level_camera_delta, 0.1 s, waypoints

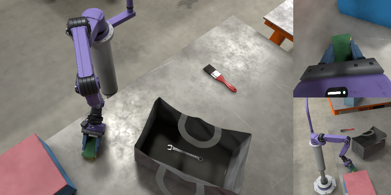R -234 1021 318, -16 60 -78, -98 -1 20, 49. Camera 1045, 2 86 50, 100 -2 0

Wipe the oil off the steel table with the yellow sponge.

R507504485500499500498
